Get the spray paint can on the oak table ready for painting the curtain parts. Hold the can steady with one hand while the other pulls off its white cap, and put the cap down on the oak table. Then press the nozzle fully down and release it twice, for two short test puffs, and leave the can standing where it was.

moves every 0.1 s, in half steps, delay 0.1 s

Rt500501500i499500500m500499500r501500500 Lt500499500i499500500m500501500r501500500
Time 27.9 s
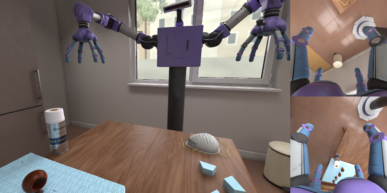C511 R410487465500600500573500431195t500390679i609500679m500609679r391500679 L646487424500600500402500521195t500610679i610500679m500390679r390500679

R490506492496498498500t500512500i488500500m500488500r512500500 L498510498498502504500t500488500i488500500m500512500r512500500
R476518478488494494500 L492528494496504512500i488500500m500512500r512500500
R462528466482490492500t500510500i489500500m500489500r511500500 L486542492496506520500t500490500i489500500m500511500r511500500
R456534460478486492500t500506499i490500499m500490499r510500499 L480552492494506524500t500494500i489500500m500511500r511500500
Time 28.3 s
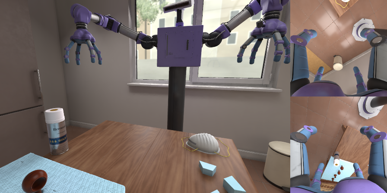C511 R405490460504600493575492435175t500402679i597500679m500597679r403500679 L644492423492600498403493524176t500598679i598500679m500402679r402500679

R454538460476486492500t500505500i489500500m500489500r511500500 L476554492494506524500t500495500i489500500m500511500r511500500
R456536464476488494500t500505500i489500500m500489500r511500500 L472552494494506524500t500495500i489500500m500511500r511500500
R458536466476488496500t500507500i488500500m500488500r512500500 L470548494494508524500t500494500i489500500m500511500r511500500
R462536468474488498500t500508500i489500500m500489500r511500500 L466548496492508526500t500492500i489500500m500511500r511500500
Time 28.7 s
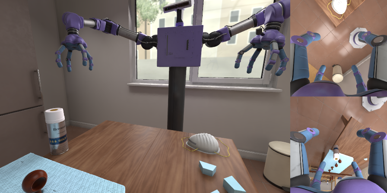C511 R397497453510597479580479444158t500408679i586500679m500586679r414500679 L639502422476597495407478528158t500592679i586500679m500414679r414500679

R462536466472486500500t500509500i489500500m500489500r511500500 L458552494492506526500t500492500i489500500m500511500r511500500
R460538468470486500500t500509500i488500500m500488500r512500500 L448554494492506528500t500491500i496500500m500504500r504500500
R466534472474490502500t500509500i488500500m500488500r512500500 L454544494494506524500t500491500i495500500m500505500r505500500
R476526480478492504500t500509500i488500500m500488500r512500500 L462532494494504520500t500491500i496500500m500504500r504500500
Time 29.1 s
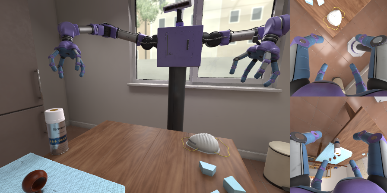C511 R388505445514590460585468459129t500421679i570500679m500570679r430500679 L628513420455589492415461535136t500580679i576500679m500424679r424500679

R482520482480494504500t500509500i495500500m500495500r505500500 L466528492494502518500t500501500i499500500m500501500r501500500
R480520482480494504500t500509500i495500500m500495500r505500500 L462528490494502518500t500495500i487500499m500513499r513500499
R480522482480494504500t500511500 L456530488496504518500t500497500i499500500m500501500r501500500
R480522480480494506500t500503500i493500499m500493499r507500499 L448532486496504522500
